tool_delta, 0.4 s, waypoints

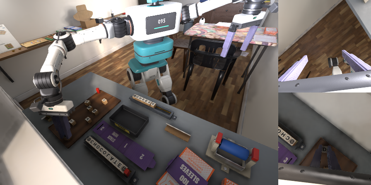R -369 490 299, -3 95 -30, -99 0 11, 19. L 460 298 619, 0 100 0, -92 0 -39, 128. Camera 526, -5 66 75, 100 8 0

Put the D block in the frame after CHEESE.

R512500462500500499492 L499501500
